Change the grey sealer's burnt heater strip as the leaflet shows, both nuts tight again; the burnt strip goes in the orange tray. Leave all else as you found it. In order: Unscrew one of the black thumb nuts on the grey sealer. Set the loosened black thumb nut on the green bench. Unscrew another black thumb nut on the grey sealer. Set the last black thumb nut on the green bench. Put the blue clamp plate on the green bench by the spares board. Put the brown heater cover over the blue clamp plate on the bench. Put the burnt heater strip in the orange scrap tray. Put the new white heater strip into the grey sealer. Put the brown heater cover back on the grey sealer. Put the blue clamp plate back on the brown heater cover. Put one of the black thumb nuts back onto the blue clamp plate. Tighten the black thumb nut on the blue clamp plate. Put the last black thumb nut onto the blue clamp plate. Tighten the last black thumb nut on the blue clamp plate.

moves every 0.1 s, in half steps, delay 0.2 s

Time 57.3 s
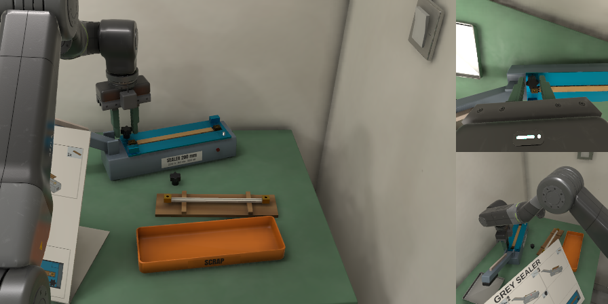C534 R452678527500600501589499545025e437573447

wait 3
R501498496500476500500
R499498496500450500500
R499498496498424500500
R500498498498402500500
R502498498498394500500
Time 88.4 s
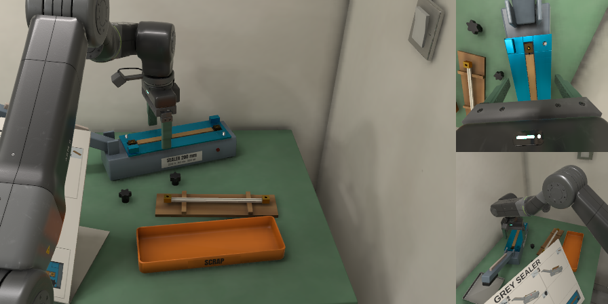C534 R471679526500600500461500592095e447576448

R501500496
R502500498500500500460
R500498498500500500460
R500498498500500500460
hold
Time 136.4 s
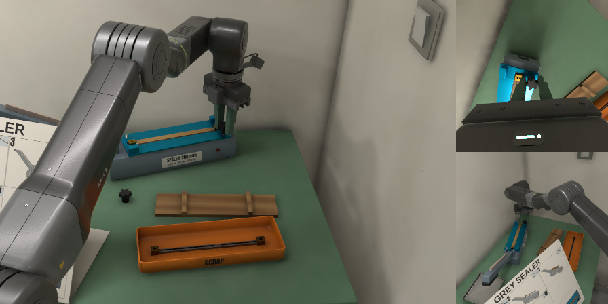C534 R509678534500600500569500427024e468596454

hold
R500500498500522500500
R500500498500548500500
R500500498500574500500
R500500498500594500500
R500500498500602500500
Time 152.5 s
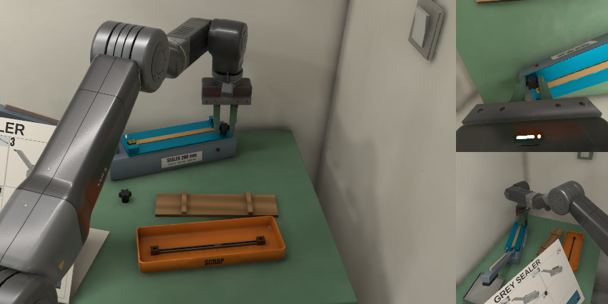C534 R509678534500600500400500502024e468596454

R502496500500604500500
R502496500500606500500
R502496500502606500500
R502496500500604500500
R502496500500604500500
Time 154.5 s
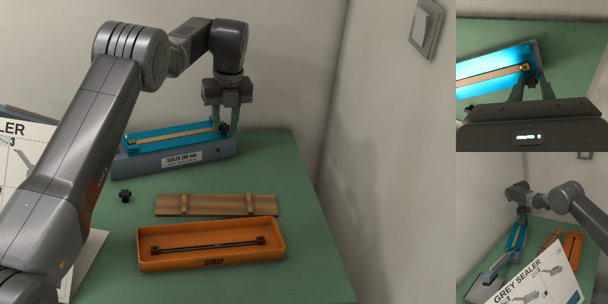C534 R509678534500600500598500522032e468596454

R500498498500426500500
R500498498500404500500
R498500498500398500500
R498498498500396500500
R500498498500396500500
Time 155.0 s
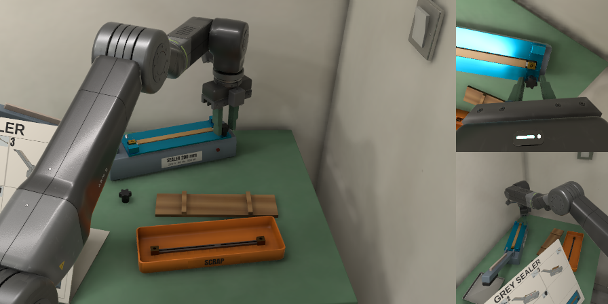C534 R509678534500600500564500576032e468596454

R500498498500396500500
R499498496500396500500
R499498496500396500500
R500498498500396500500
R500498498500394500500
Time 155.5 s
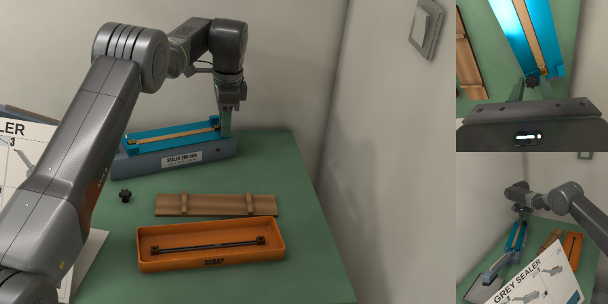C534 R509678534500600500480500598032e468596454

R500498498500394500500
R500498498500396500500
R500498498500396500500
R500498498500396500500
R500498498500396500500
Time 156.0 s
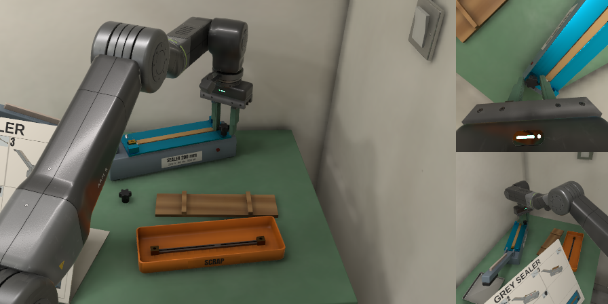C534 R509678534500600500403500525032e468596454

R500498498500396500500
R500498498500396500500
R500498498500396500500
R500500498500396500500
R500500498500396500500
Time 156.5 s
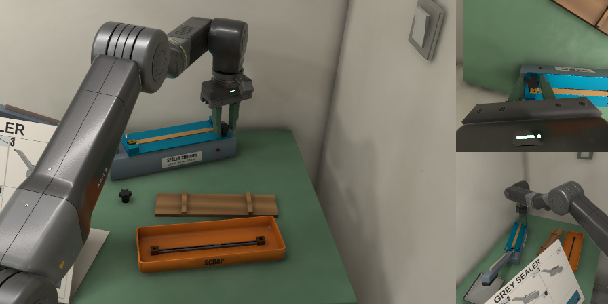C534 R509678534500600500427500431032e468596454

R498498498500396500500
R497498496500396500500
R499498496500396500500
R500498498500398500500
R500498498500418500500
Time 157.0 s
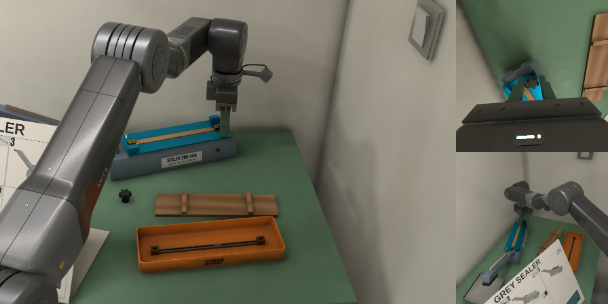C534 R509678534500600500509500400032e468596454

R500498498500442500500
R500498498502468502500
R500498498
R500498498500500500500
R500498498500500500468
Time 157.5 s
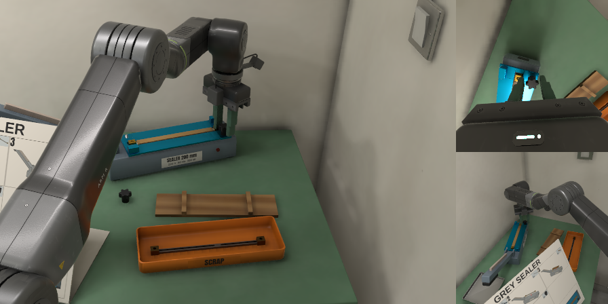C534 R509678534500600500570500428032e468596454

R500498498500500500500
hold
hold
hold
hold
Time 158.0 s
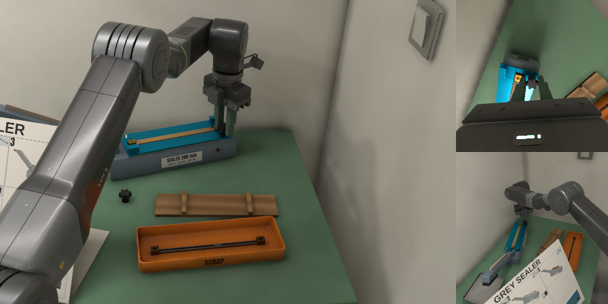C534 R509678534500600500570500428024e468596454

R500498498500524500500
R500498498500550500500
R500498498500574500500
R500498498500594500500
R500498498500602500500
R500498498500604500500
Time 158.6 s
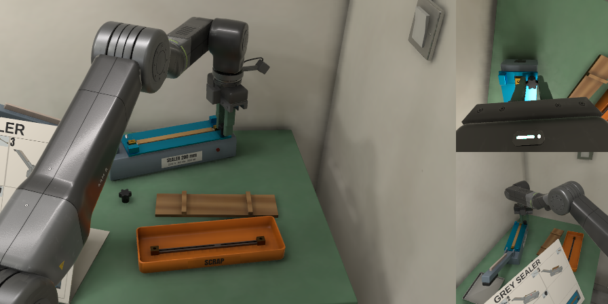C534 R509678534500600500532500405024e468596454

R500498498500604500500
R500498498500604500500
R500498500500604500500
R500498500500604500500
R500498500500604500500
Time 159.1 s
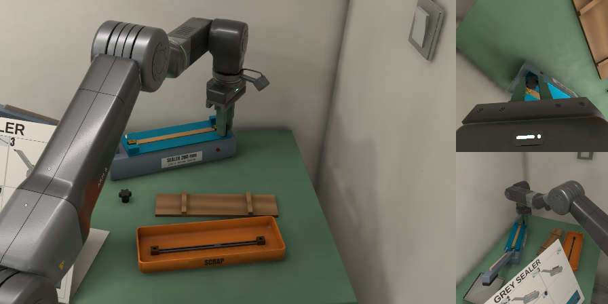C534 R509678534500600500445500416024e468595454

R500498500500606500500
R500498500500606500500
R500498500500604500500
R500498500500604500500
R500498500500604500500
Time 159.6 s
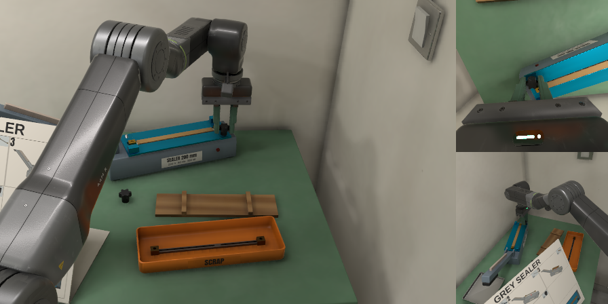C534 R509678534500600500400500502024e468595454

R502498500500604500500
R502496500500604500500
R502496500500604500500
R502496500500606500500
R502496500500606500500
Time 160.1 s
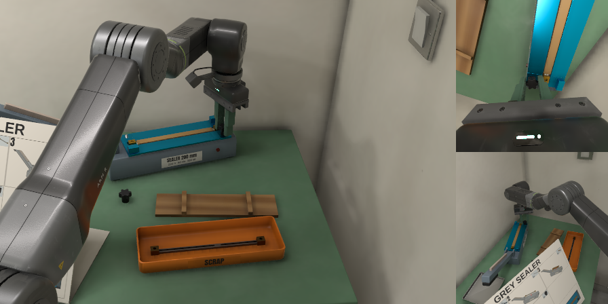C534 R508678534500600500457500590024e468596454

R502496500500604500500
R502496500500604500500
R502496498500604500500
R502496498500604500500
R502496498500602500500
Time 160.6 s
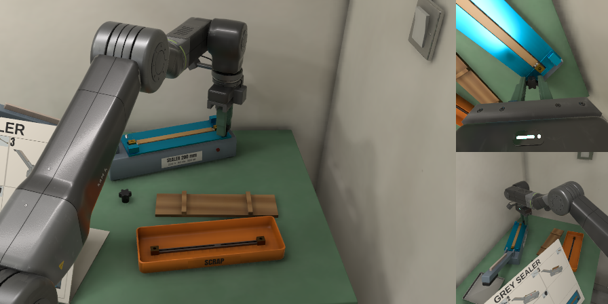C534 R508678534500600500545500589024e468596454

R502496498500582500500
R502496498500558500510
R502496498500532500508
hold
hold
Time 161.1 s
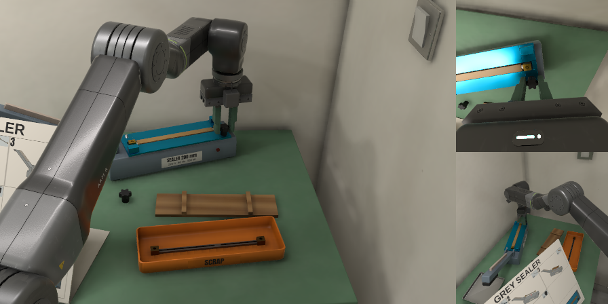C534 R508678534500600500597500524024e468596454

hold
hold
R499500496500496500500
R499500496500478500500
R500498498500454500500
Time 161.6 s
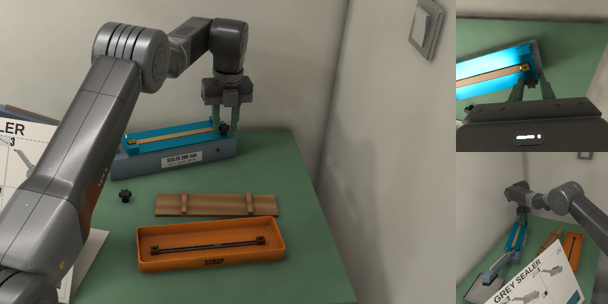C534 R509678534500600500597500523032e468596454

R498498498500426500500
R498498498500406500500
R500498498500398500500
R500498498500396500500
R500498498500396500500
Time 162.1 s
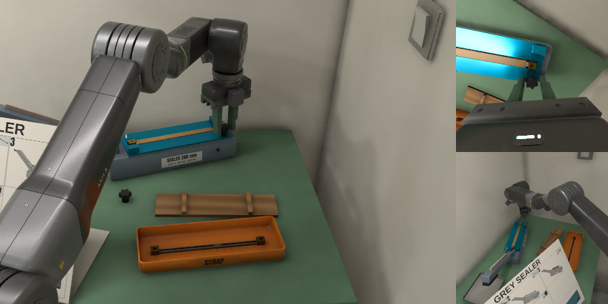C534 R509678534500600500565500576032e468596454

R500498498500394502500
R500498498500394502500
R500498498500396500500
R499498496500396500500
R499498496500396500500
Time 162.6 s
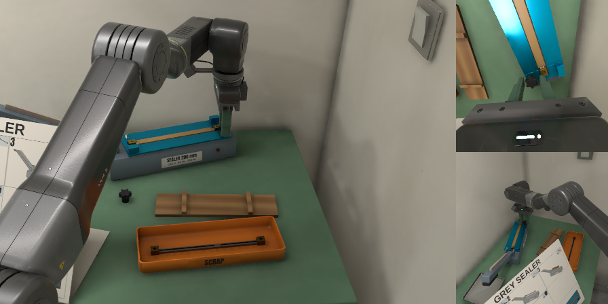C534 R509678534500600500479500598032e468596454

R500498498502396500500
R500498498500396500500
R500498498500396500500
R500498498500396500500
R500498498500396500500
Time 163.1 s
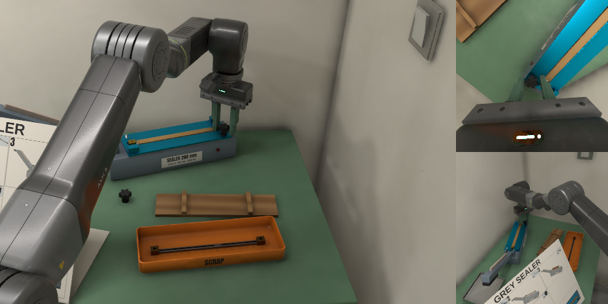C534 R509678534500600500403500525032e468596454

R500498498500396500500
R500500498500396500500
R500498498500396500500
R500498498500396500500
R498498498502394500500
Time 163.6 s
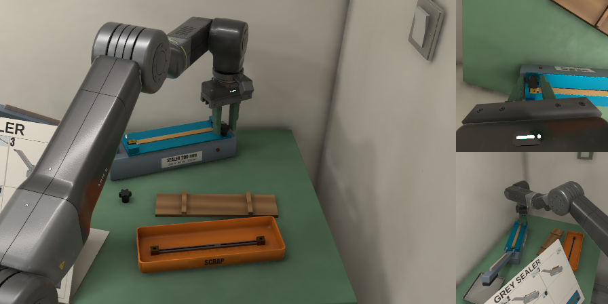C534 R509678534500600500421500439032e468596454

R497498496502394500500
R499498496500396500500
R500498498500396500500
R500498500500400500500
R500498498500418500500
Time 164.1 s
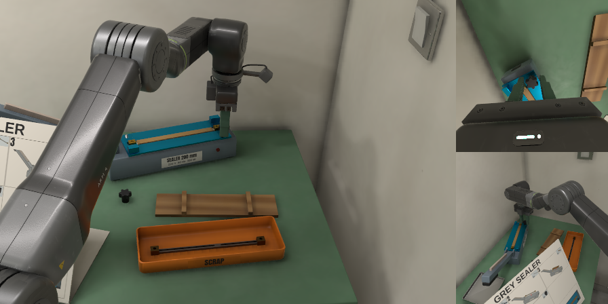C534 R509678534500600500520500402032e468596454

R500498498500442500500
R500498498500470500500
hold
hold
R500498498502500500468
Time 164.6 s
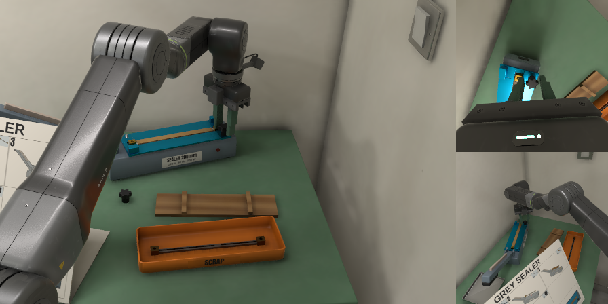C534 R509678534500600500569500428032e468596454

hold
R499498496500500500500
hold
R500498498
hold
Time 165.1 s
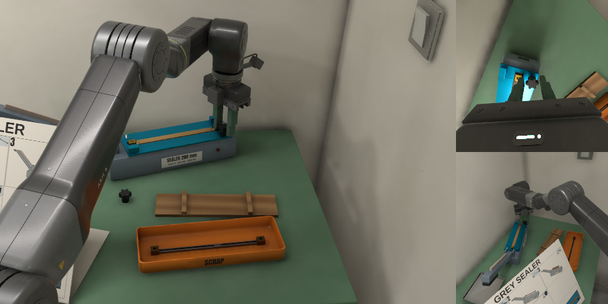C534 R509678534500600500570500428024e468596454

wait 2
R500498498500522500500
R500498498500548500500
R500498498500574500500
R500498498500594500500
R500498498500602500500
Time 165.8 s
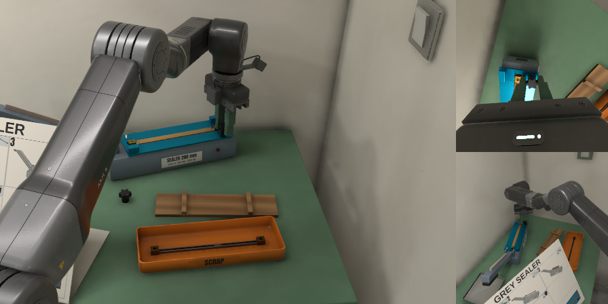C534 R509678534500600500556500417024e468596454

R500498498500604500500
R500498498500606500500
R500498498500606500500
R500498500500604500500
R500498500500604500500
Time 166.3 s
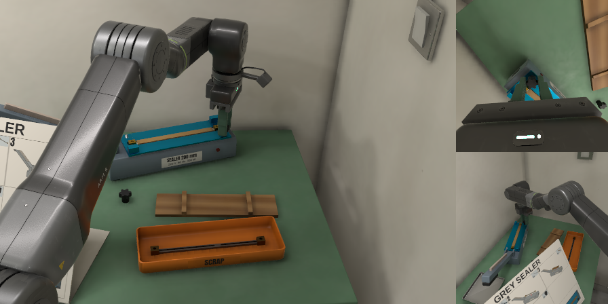C534 R509678534500600500463500407024e468596454

R500498500500604500500
R500498500500604500500
R500498500500604500500
R500498500500604500500
R500498500500606500500
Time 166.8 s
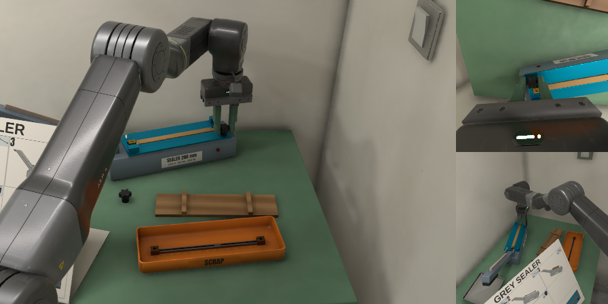C534 R509678534500600500400500492024e468596454

R500498500500606500500
R502498500500604500500
R502498500500604500500
R502498500500604500500
R502498500500604500500
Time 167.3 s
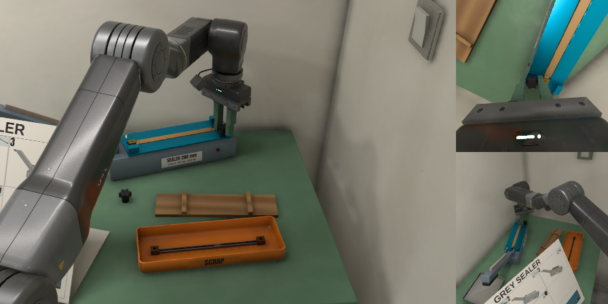C534 R508678534500600500440500580024e468596454

R502498500500604500500
R502498500500604500500
R502496498500606500500
R502496498500606500500
R502496498500606500500
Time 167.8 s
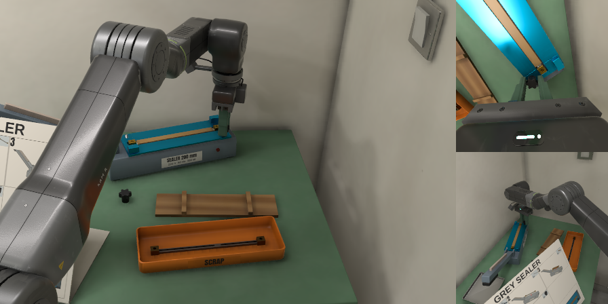C534 R508678534500600500526500597024e468596454

R502496498500602500500
R502496498500584500500
R500498500500562500500
R500498500500536500500
hold
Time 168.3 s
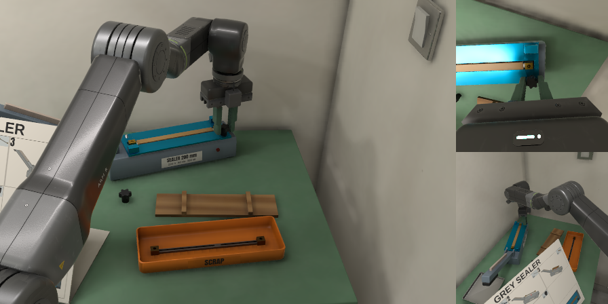C534 R509678534500600500593500538024e468596454

hold
R502498500502504500510
R502498500502504500508
hold
hold
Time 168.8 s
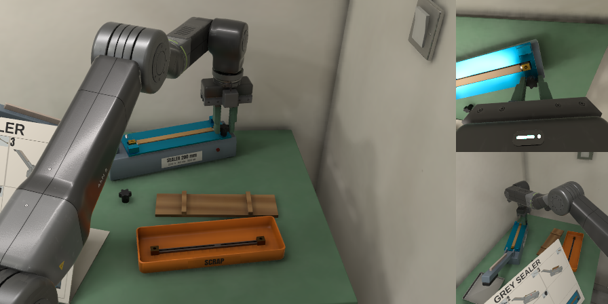C534 R509678534500600500597500524024e468596454

hold
hold
R497496496500500500500
R497482496
R497470496
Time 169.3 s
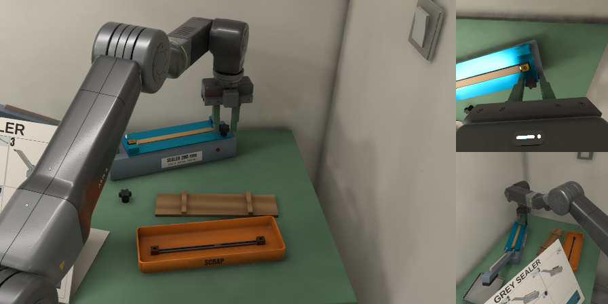C534 R509678534500600500597500522032e468596454

R493464491500494500500
R481464483500482500504
R458466464500454500500
R437470445500426500500
R426476436500406500500
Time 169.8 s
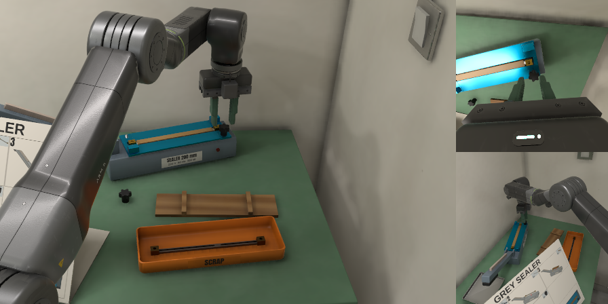C534 R507671532500600500596500529032e466590451

R426486434500394500500
R428496438500388500500
R433502441500388500500
R435506443498388500500
R435510443498388500500
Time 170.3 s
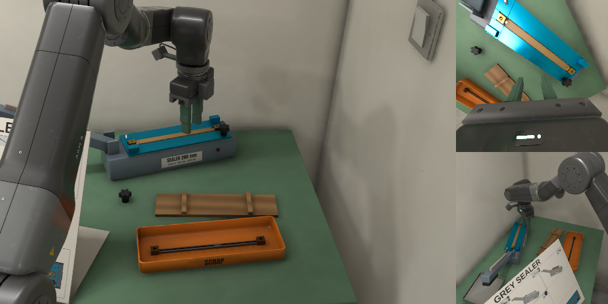C534 R486667514500600501526499597036e454563437

R435516443500388500500
R435524441500388500500
R432534439498388500500
R432544439498392500500
R442552448500412500500
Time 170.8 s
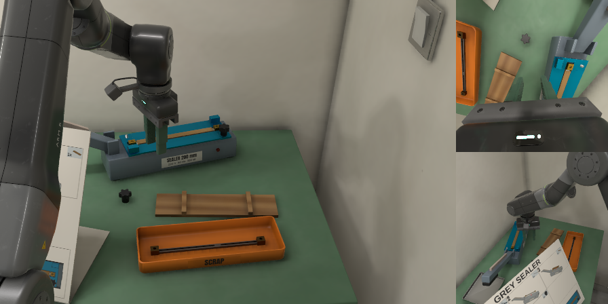C534 R470671500500600501434500576036e446555430

R456552460500438500500
R477540479500466502500
R493524493
R501512496
hold
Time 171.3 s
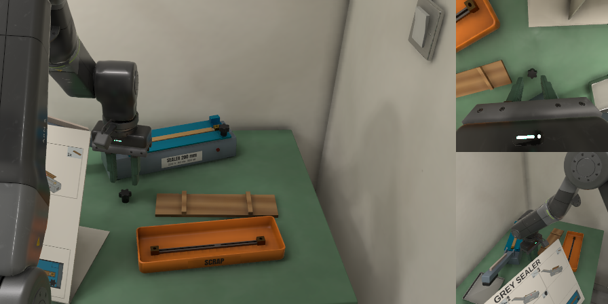C534 R456685488500600500401500513036e439555431

hold
hold
hold
R500510498
R500522498
R500530498
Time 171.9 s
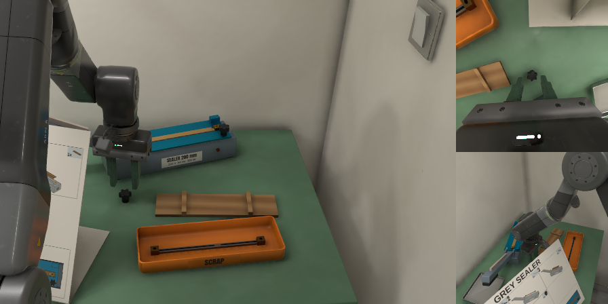C534 R456686488500600500401500513036e440555431

R500530498
R500524498
R500516498
R502508498
hold
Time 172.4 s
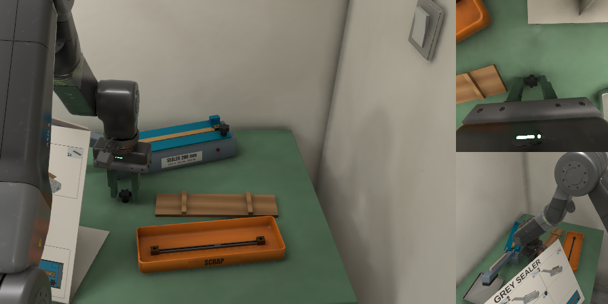C534 R456694488500600500401500513036e440560435

hold
R500498498500500500464
hold
hold
hold
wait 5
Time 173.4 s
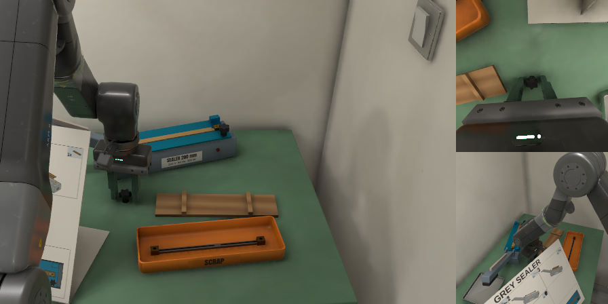C534 R456694488500600500401500513024e440560436

hold
R500482502500486500500
R499464508500466500500
R498446514500442500500
R499434520500418500500
R498432527500404500500
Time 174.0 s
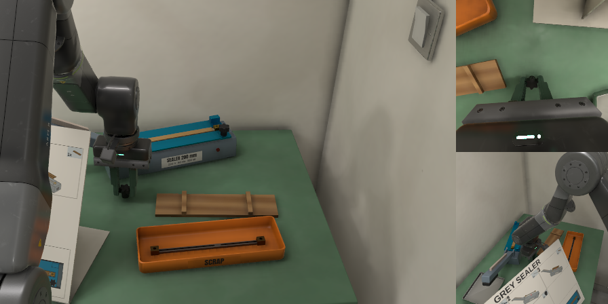C534 R456691489500600500400500501024e439558434

R498438531500398500500
R497446535500394500500
R497452537500394500500
R496456541500394500500
R495460545502392500500
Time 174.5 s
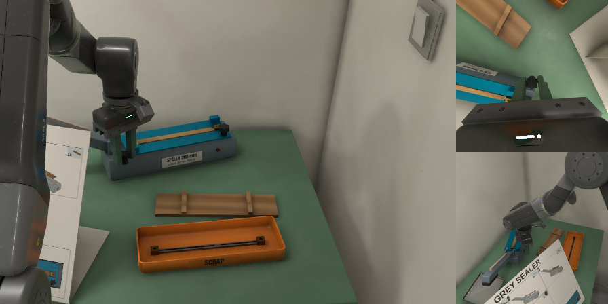C534 R455672498500600500447499415024e439554429

R495468551502392500500
R496474557500394500500
R496484565500396500500
R494498570500398500500
R495516563502414502500
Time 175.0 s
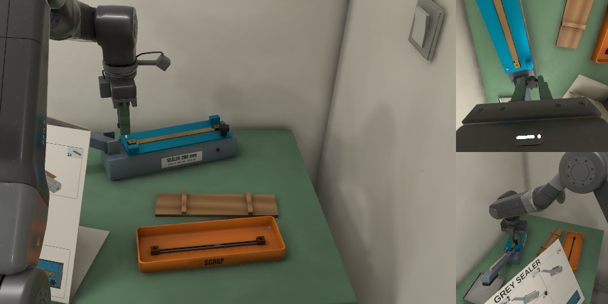C534 R454663513500600499545499411024e438560435

R495528551502436502500
R498526527502464500500
R501520506
R502508498
hold
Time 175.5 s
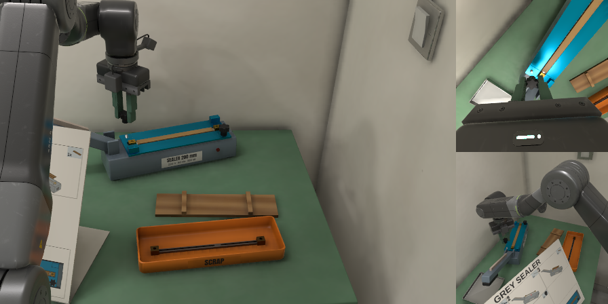C534 R452669527500600500588500452024e437570444

hold
R502508498
R502520498
R502526498
R500524498
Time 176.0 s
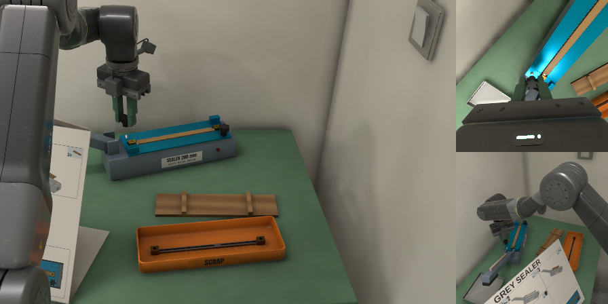C534 R452672527500600500588500452024e437571445

R500518498
R502510498
R502504498
hold
R499500496
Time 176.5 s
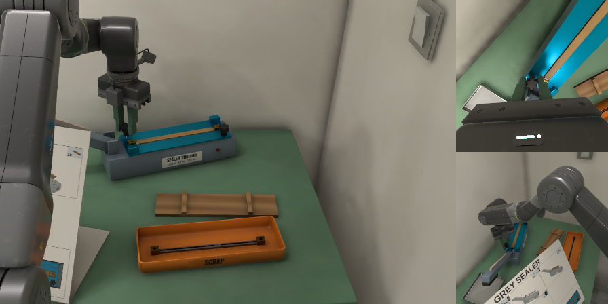C534 R452677527500600500588500452024e437573446

hold
R502500498
R502502498
hold
R502500498
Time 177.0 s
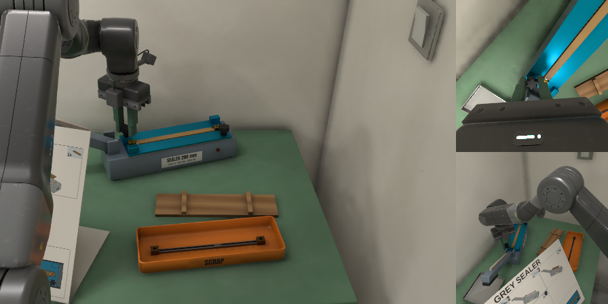C534 R452677526500600500588500452024e437574447

hold
hold
R500500498500522502500
R500500498500548502500
R500500498500574500500
R500500500500594500500
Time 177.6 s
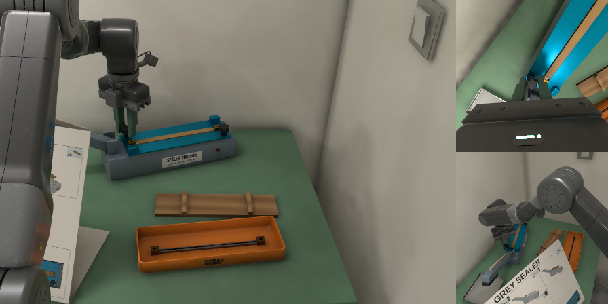C534 R452678526500600500581500442024e437574447

R500500500502604500500
R502500500502606500500
R500500500500606500500
R500500500500606500500
R500500500502604500500
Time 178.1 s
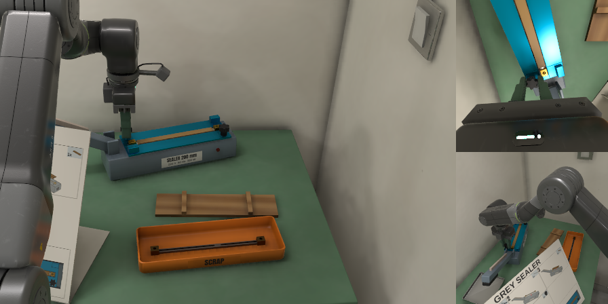C534 R452678526500600499493499400024e437574447

R500500500502604500500
R500500500500606500500
R500500500500606500500
R500500500500606500500
R502500500500606500500
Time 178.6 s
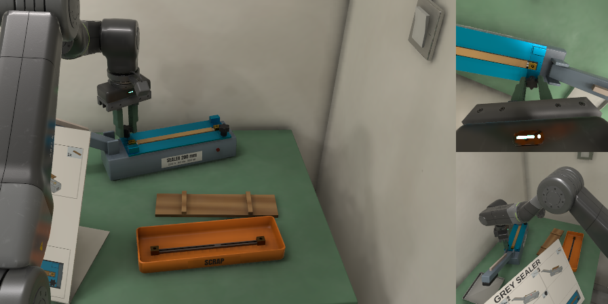C534 R452678526500600500412500453024e437574447

R502500500500604500500
R502500500500604498500
R502500500500606498500
R502500500500606500500
R502500500500606500500
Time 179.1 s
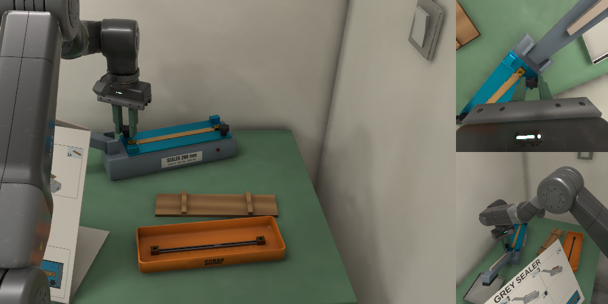C534 R452678526500600500413500550024e437574447

R502500500500606498500
R502498500500604500500
R502498500500604500500
R502498500500606500500
R502498500500606500500
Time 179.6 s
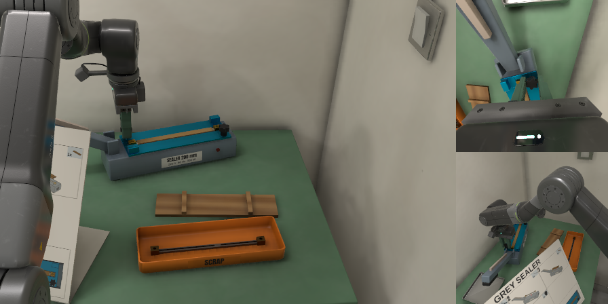C534 R452678526500600500485500599024e437574447

R502498500500606500500
R502498500500602500500
R502498500500582500500
R502498500500560500510
R502498500500532500508
